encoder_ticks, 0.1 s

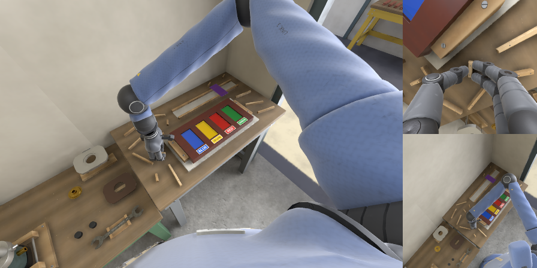R joints 97 7 -119 115 -65 -11 31, 585 76 33, 12 -3 -99, -95 27 -12, 5, tips 0 -14 176, 15 14 178, -15 14 178. Torso joints 797. Base. Head -13 53. Camera 130 -20 744, 58 -13 -80, -23 -97 0
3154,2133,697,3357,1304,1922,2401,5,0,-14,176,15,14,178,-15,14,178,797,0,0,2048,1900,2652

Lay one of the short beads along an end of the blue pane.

3183,2147,718,3382,1292,1947,2388,0,0,-5,173,15,7,175,-15,7,176,797,0,0,2048,1899,2650
